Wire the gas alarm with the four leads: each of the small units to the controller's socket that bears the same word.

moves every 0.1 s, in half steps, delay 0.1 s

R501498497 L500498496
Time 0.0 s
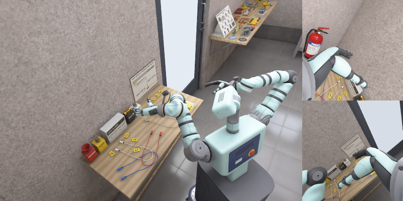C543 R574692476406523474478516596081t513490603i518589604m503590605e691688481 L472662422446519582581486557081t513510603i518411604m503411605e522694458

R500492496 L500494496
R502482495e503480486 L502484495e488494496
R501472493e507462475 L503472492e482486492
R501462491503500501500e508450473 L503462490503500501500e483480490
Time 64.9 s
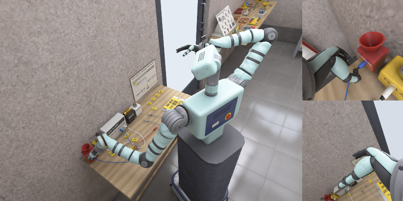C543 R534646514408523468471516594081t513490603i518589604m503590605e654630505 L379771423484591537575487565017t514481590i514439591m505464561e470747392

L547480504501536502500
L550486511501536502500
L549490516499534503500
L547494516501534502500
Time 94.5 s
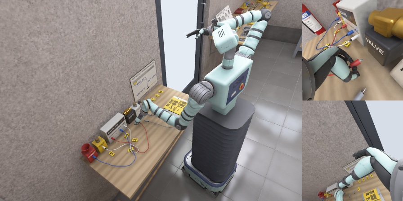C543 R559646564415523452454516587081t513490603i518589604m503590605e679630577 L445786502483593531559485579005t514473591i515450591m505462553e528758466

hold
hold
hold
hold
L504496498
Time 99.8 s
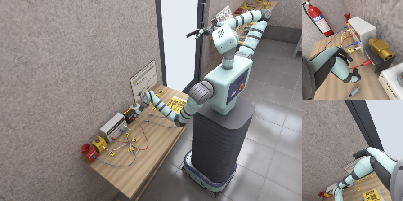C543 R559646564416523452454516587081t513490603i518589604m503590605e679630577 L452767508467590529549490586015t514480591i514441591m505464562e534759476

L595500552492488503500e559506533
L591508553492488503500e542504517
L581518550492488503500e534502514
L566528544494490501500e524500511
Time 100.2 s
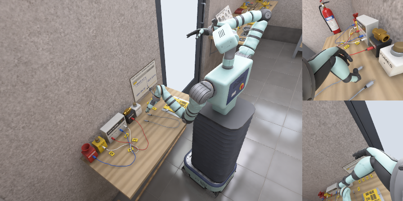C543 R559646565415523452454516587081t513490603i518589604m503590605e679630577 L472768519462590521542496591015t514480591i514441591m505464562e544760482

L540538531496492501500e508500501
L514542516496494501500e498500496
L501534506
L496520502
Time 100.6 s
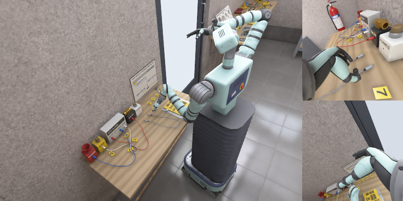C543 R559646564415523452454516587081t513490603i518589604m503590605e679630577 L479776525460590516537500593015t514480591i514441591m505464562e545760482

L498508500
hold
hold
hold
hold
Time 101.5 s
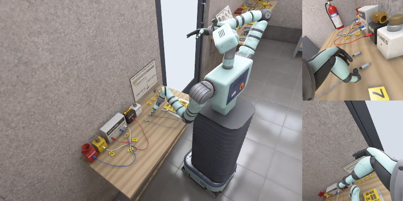C543 R559646564415523452454516587081t513490603i518589604m503590605e679630577 L474783526461591515536500593015t514480591i514441591m505464562e541759481

L468538502
L478536501
L490530499
L498524498
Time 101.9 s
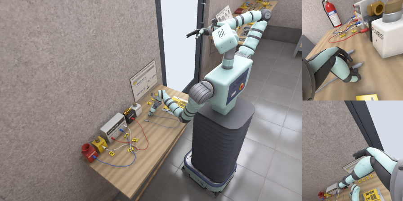C543 R559646565415523452454516587081t513490603i518589604m503590605e679630577 L468792526461591515536500593015t514480591i514441591m505464562e537758481

L502516498
L502508498
hold
L500502498
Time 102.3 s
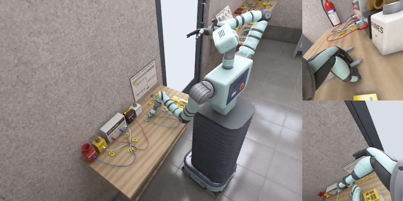C543 R559646564415523452454516587081t513490603i518589604m503590605e679630577 L469794526460590515536500593015t514480590i514441591m505464562e536758481

L500502498
hold
Lt500498500i500502500
Lt500495500i500504500
hold
Li501504501
Li501504501
Li500504501
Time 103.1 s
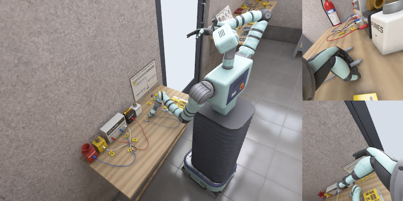C543 R559646565415523452454516587081t513490603i518589604m503590605e679630577 L469795527460590516536500593009t515476590i515445591m505464562e536758481

Lt499498500i500505500
Lt499497500i500505500
hold
Lt500497500i501504500
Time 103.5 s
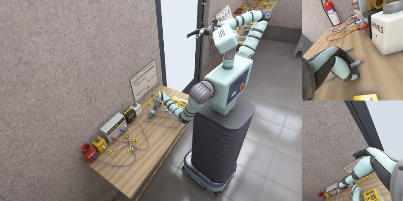C543 R559646564415523452454516587081t513490603i518589604m503590605e679630577 L468795526460590515536500593005t515474590i515450591m505464562e536758481

Lt500501500i500501500
Lt500498499i501503498m500500499
Lt500495498i501505497m500500497
Lt500494498i501506497
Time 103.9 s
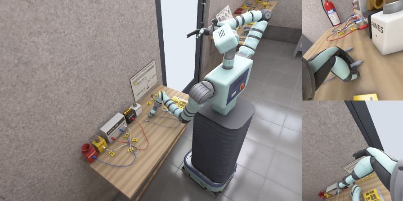C543 R559646564415523452454516587081t513490603i518589604m503590605e679630577 L469795526460590515536500593003t515474590i516452591m505464562e536758481

L500498498t500493498m500500497
L500488498i500506498m500500497
L500474498i501506498
L499450496502506498500t501496498i501505498m500500497
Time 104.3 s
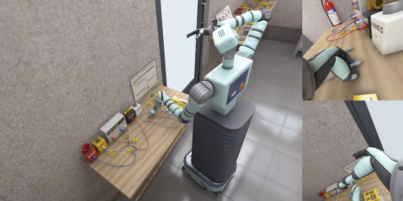C543 R559646565415523452454516587081t513490603i518589604m503590605e679630577 L468794527461591515536500593002t515472590i515453591m505463558e536758481

L499428494505512495500t501498499i501503499e501502494
L494416487507516493500m500500498e495500491
L487418479509520491500t500496498i500504498m500499498e491500489
L478452467509520489500t500495498e482502472
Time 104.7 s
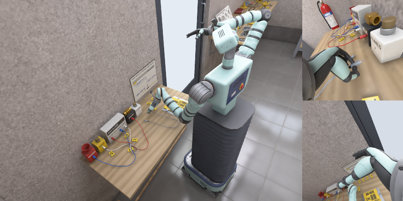C543 R559646565415523452454516587081t513490603i518589604m503590605e679630577 L468780525465591522543495590002t515473590i516453592m505463556e537759480

L468492458505520491500t501494498i501505497m500499498
L472522469505516493500t501493498i501506497
L482540486505512493500t501493497i501507496
L490540497503510496500i501506497
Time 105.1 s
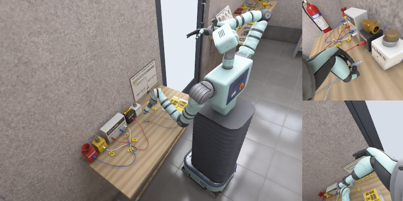C543 R559646564416523452454516587081t513490603i518589604m503590605e679630577 L463777519476592531555487582002t515472590i516453592m505462553e532759472

L494532501502506498500
L498520500
L500510502t500496498i501504497
L500502500t500498499i500503498
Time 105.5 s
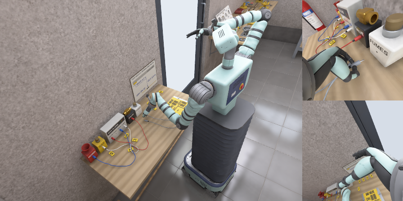C543 R559646564415523452454516587081t513490603i518589604m503590605e679630577 L461785519480592533559484579002t515472590i515453592m505462553e530759467

Lm500500501
hold
hold
hold
L493496505e488494500
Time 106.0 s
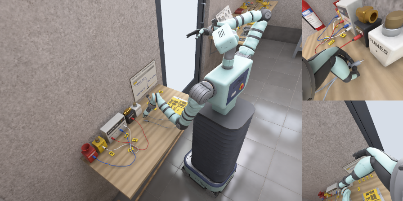C543 R559646564415523452454516587081t513490603i518589604m503590605e679630577 L461785519480592533559484579003t515473590i515453591m505462554e530759467

L483496512502498502500
L476496515502496502500
L474496517502496504500
L478496517
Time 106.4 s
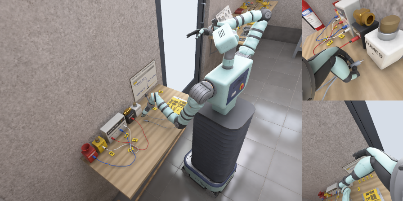C543 R559646564415523452454516587081t513490603i518589604m503590605e679630577 L457785521478592534558484580003t515473590i515453591m505462554e527757469

L482496514502498502500
L485496510
L487496508
L492496503
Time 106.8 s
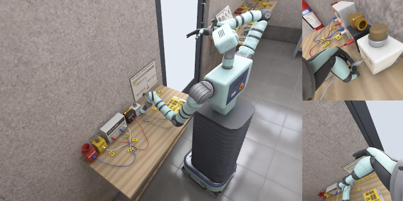C543 R559646564415523452454516587081t513490603i518589604m503590605e679630577 L452785525476591535557484581003t515473590i515453591m505462554e522755473

L496496502
hold
Lt501496499m500501501
hold
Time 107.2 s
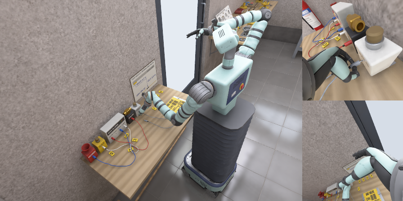C543 R559646564415523452454516587081t513490603i518589604m503590605e679630577 L451785526476591535557484581003t514473590i515453591m505463554e522755473

Lt502495498i501504498m500500499
Lt502492497i502507497m500499499
Lt503486493i503513492m500499500
L498498502502500502500t503479487i504519486
L497498506502500504500t504478486i504520484
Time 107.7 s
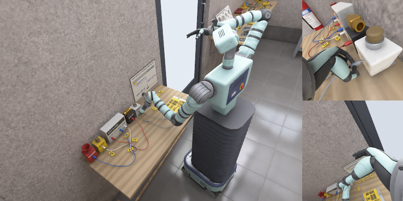C543 R559646564415523452454516587081t513490603i518589604m503590605e679630577 L451785526476591535557484581002t515472590i516453591m505462554e522755473

L495496507t504477486i505520485m500500499
L493496507502500502500t504478486
L493496509i505521484
L493494509
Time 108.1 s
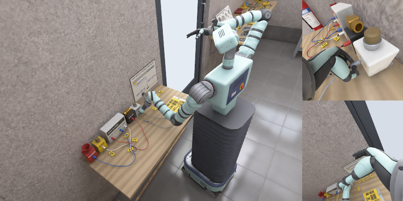C543 R559646564415523452454516587081t513490603i518589604m503590605e679630577 L450785527475590536557484581000t514471590i515453592m505462553e521754474

L491494511
L490496513
L488498514e485492506
L491496511500500502500
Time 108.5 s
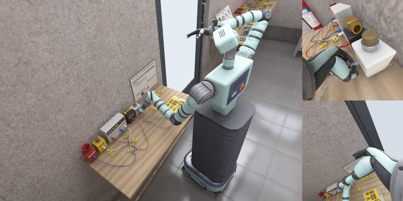C543 R559646564415523452454516587081t513490603i518589604m503590605e679630577 L449785528474590536557484581000t514470590i515453592m505462553e520753475

L491496511
L491496511500500500500
hold
hold
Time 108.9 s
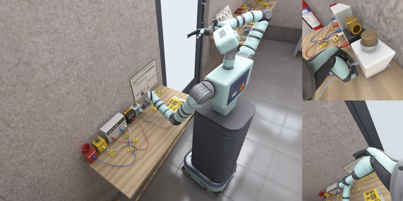C543 R560646563415523452454516587081t513490603i518589604m503590605e679630577 L449785528474590536556484581000t513470590i515452592m505462553e519753474

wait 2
L499496504t503489494i503512493
L504498498t501500500i500501500
Lt500501500i500499500
L502498500t499501500i500498500
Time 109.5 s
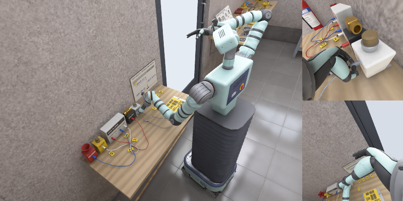C543 R559646564415523452454516587081t513490603i518589604m503590605e679630577 L449785528474589536557484581002t514471590i515452592m505462553e520754474

Lt499502500i500498500
L502496500t500503500i500498500
L502480500t500509500i499491499m500501503
L505462495t501508501i499489499m500501506
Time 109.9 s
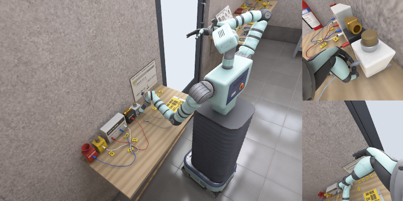C543 R559646564415523452454516587081t513490603i518589604m503590605e679630577 L449784528474590536557484581005t513473590i515449592m505462553e520754474

L517444488498496502500t501505500i499493499m500502506
L531430478494490503500i500498500m500500505e526508517
L550436463492486503500i500501500m500500504
L564452451491484505500
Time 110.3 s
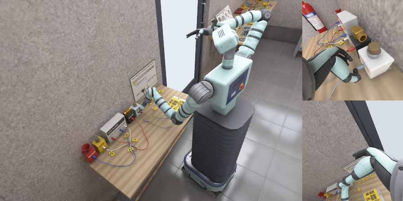C543 R559646564416523452454516587081t513490603i518589604m503590605e679630577 L453773525472590534554486583016t514480590i514440591m505464559e524755476

L572474445489484505500
L571496443489484505500e568524483
L560518450490484503500e561520476
L543536460490486503500e554514481
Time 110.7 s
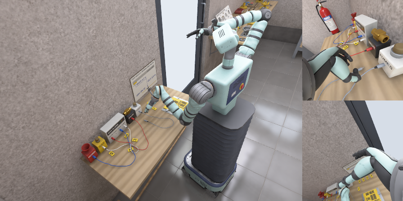C543 R559646564416523452454516587081t513490603i518589604m503590605e679630577 L467767514465590524545494589015t514480590i514441591m505464562e539760476

L521542477492490503500
L503540494494492501500
L496530501
L496518502
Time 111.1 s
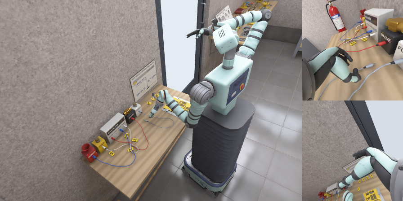C543 R559646564415523452454516587081t513490603i518589604m503590605e679630577 L473776508461591516537500593015t514480590i514441591m505464562e546762472

L498506498
L500500498
hold
hold
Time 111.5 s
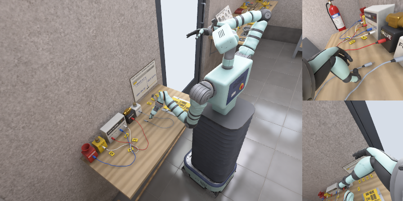C543 R559646564415523452454516587081t513490603i518589604m503590605e679630577 L472779508461591515536500593015t514480590i514441591m505464562e546762472

hold
L486508500500504500500
L472520502500510500500
L464528501502514500500
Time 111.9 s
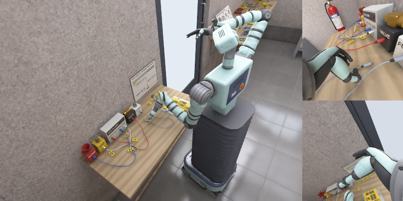C543 R559646564415523452454516587081t513490603i518589604m503590605e679630577 L469781509462591516540500592015t514480590i514441591m505464562e543762470

L460534501502516500500e455492459
L466538500500516502500
L476536499500514502500
L488532498502508500500
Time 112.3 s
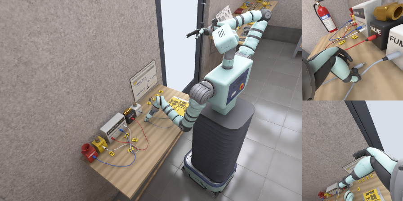C543 R559646564416523452454516587081t513490603i518589604m503590605e679630577 L462789509463591520549501587015t514480590i514441591m505464562e536760463

L496524499
L502516500500502500500
L502508500
L500504500
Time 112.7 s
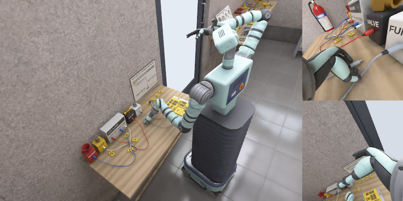C543 R559646564415523452454516587081t513490603i518589604m503590605e679630577 L461794510464591522551500586015t515480590i514441591m505464562e533760461

hold
Lt499500501
hold
Lt499497501i500502501
Lt500495500i500504500
Li501505500
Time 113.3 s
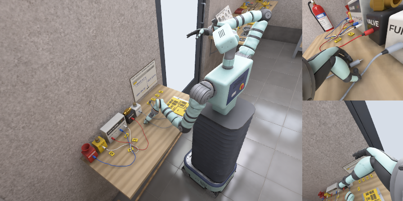C543 R559646564415523452454516587081t513490603i518589604m503590605e679630577 L461794510464591522552500586014t515479591i514442591m505464562e533760461

Li501505500
Li500505500
Lt499498500i500505500
Lt499497500i500505500
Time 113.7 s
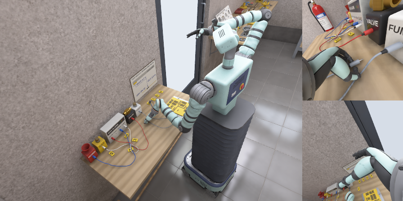C543 R559646564415523452454516587081t513490603i518589604m503590605e679630577 L461795510464591522552500586008t515476590i515448591m505464562e533760461

Lt499497500i500504500
Lt499496500i500504500
Li500504500
Lt499499500i500501500
